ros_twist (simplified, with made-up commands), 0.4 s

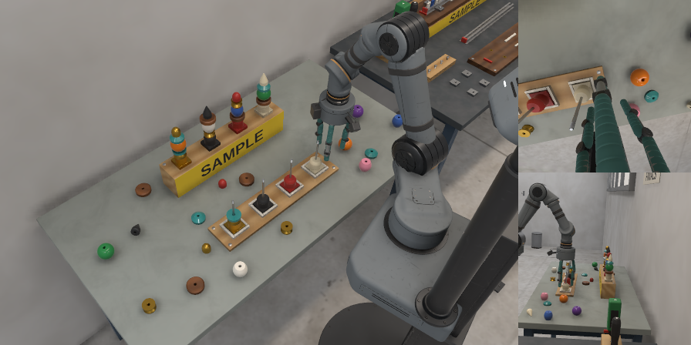R 407 -210 928, 0 1 -100, 32 -95 -1, 69. Base. Camera -16 763 2027, 38 -53 -76, -82 -58 0

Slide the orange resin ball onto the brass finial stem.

twist: {linear: {x: -0.037, y: -0.176, z: -0.044}, angular: {x: 0.00, y: 0.00, z: 0.00}}
gripper: {position: 0.069}
cmd_vel: {linear: {x: 0.000, y: 0.000}, angular: {z: 0.000}}
